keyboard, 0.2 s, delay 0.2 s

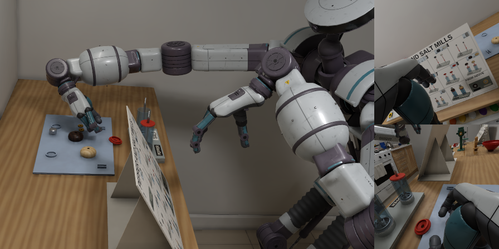R -214 761 1543, 63 77 11, 18 0 -98, 28, tips 24 25 133, 25 92 135, 8 54 93. L 164 558 1125, 0 100 0, 95 0 31, 119, tips 22 14 152, 30 -130 154, 6 -130 154. Base. Camera 809, 6 42 91, 99 -13 0

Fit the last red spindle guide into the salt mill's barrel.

R> d8 f3 s1 k1 e3 x1
